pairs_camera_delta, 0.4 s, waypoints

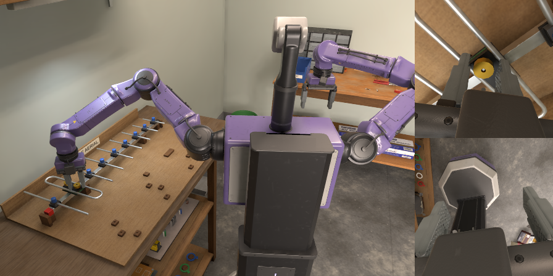R 432 -133 1287, 1 85 52, 100 3 -6, 94. L -483 172 1200, 1 85 52, -96 15 -22, 35. Base. Camera 859, -1 -85 -52

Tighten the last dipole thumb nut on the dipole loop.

R: position x=+0 y=+0 z=+0 | L: position x=+0 y=+0 z=+0 rotation rx=+0.2 ry=+15.5 rz=+9.4 grip=-16
